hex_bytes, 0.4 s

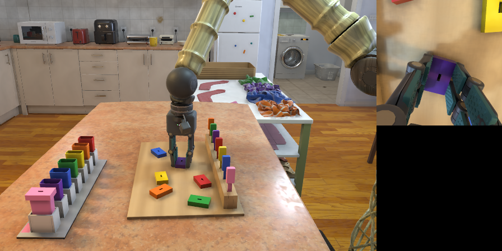R -16 426 891, 0 100 0, -99 0 15, 30. Base. Camera 454, 0 34 94, 100 -1 0

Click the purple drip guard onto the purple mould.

84584D71C806801864FE1800800800
